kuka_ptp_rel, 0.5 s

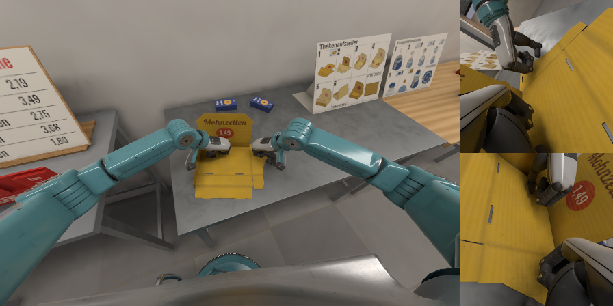R joints 50 44 -57 110 44 -68 10, 496 -181 -8, 1 -19 -98, 74 67 -12, 4, tips 16 20 106, 20 37 71, 5 40 64. L joints 64 21 -71 88 60 -51 -23, 530 -16 -1, 22 -1 -97, -20 98 -6, 5, tips 15 -21 106, 20 -42 64, 6 -40 64. Torso joints 254. Base. Camera 161 -8 500, 60 -7 -80, -12 -99 0

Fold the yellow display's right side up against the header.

R: PTP_REL {A1 -0.69, A2 -0.70, A3 0.42, A4 0.35, A5 -1.54, A6 1.75, A7 0.85}
R: GRIP(5.4)
R: SET_index({index_x 0.8, index_y 2.8, index_z -3.9})
L: PTP_REL {A1 0.01, A2 0.04, A3 0.03, A4 -0.03, A5 0.11, A6 0.02, A7 -0.10}
L: GRIP(5.9)
